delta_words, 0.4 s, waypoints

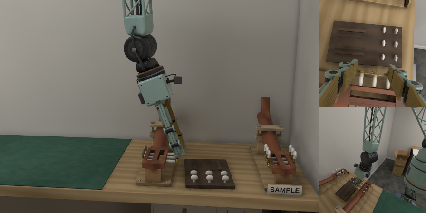R 64 408 1346, 36 93 -4, -10 0 -100, 74. Camera 513, 0 20 98, 100 -1 0

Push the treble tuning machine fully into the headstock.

R left 7 tipaway 0 close 10
